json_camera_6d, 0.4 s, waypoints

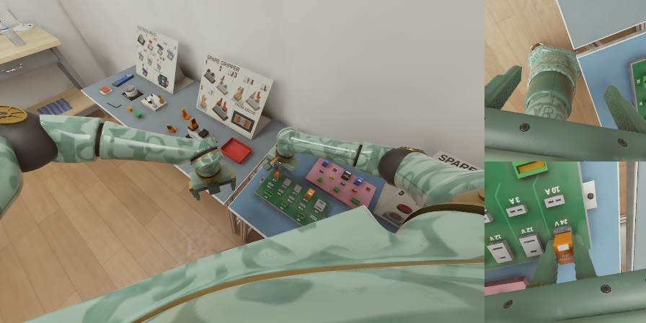R 154 48 745, 0 56 83, -78 -52 35, 20. L -90 102 589, 0 56 83, 95 -25 17, 110. Base. Camera 701, 0 -56 -83
{"right": {"position": [0.154, 0.048, 0.745], "rotation": [-0.621, 0.650, -0.438, -0.784, -0.516, 0.346], "gripper": 0.020}, "left": {"position": [-0.090, 0.102, 0.589], "rotation": [-0.298, -0.789, 0.537, 0.955, -0.246, 0.168], "gripper": 0.110}, "base": [0.000, 0.000, 0.000]}

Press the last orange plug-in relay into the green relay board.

{"right": {"position": [0.154, 0.057, 0.757], "rotation": [-0.621, 0.650, -0.439, -0.784, -0.515, 0.347], "gripper": 0.000}, "left": {"position": [-0.090, 0.101, 0.589], "rotation": [-0.298, -0.789, 0.537, 0.955, -0.246, 0.168], "gripper": 0.110}, "base": [0.000, 0.000, 0.000]}
